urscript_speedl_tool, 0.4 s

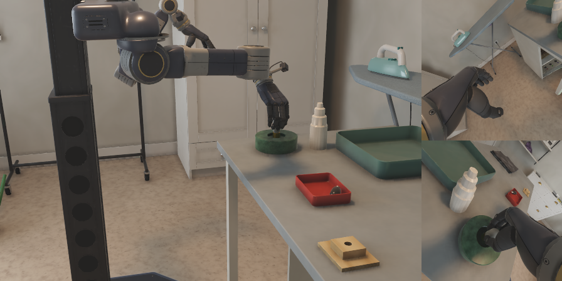R 212 431 1484, 1 100 1, 47 0 -89, 15, tips 18 33 123, 22 61 124, 3 65 125, -12 59 121, -27 61 110. L -49 265 1866, 0 100 0, -98 0 -21, 73, tips 15 -3 124, 21 -91 125, 4 -91 125, -12 -92 122, -28 -93 108. Base. Camera 1312, -1 31 95, 100 2 0

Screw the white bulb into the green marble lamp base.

speedl(in_tool([-0.008, -0.001, -0.002, 0.01, -0.05, 0.00]), a=5) # right
rq_move(200) # right
set_thumb([0.003, -0.030, 0.008]) # right
set_index([0.003, 0.020, 0.004]) # right
set_middle([-0.002, 0.028, 0.008]) # right
set_ring([0.000, 0.010, 0.000]) # right
set_little([0.000, 0.008, 0.000]) # right
speedl(in_tool([0.000, 0.000, 0.000, 0.00, 0.00, 0.00]), a=5) # left
rq_move(59) # left
set_thumb([0.000, 0.000, 0.000]) # left
set_index([0.000, 0.000, 0.000]) # left
set_middle([0.000, 0.000, 0.000]) # left
set_ring([0.000, 0.000, 0.000]) # left
set_little([0.000, 0.000, 0.000]) # left
set_base([0.000, 0.000, 0.000])
